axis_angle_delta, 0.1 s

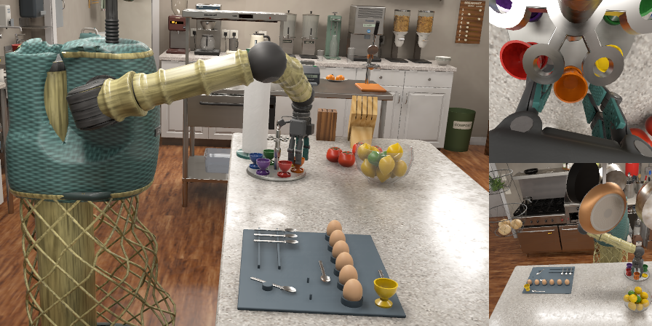R 655 271 70, -1 0 -100, 31 95 0, 57. Base. Camera 750 -1898 665, -13 95 -28, 99 15 4

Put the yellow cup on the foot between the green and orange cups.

position: 0.4 -1.4 1.7; rotation: 0.30 -0.94 -0.14 0.1
base: 0.0 0.0 0.0
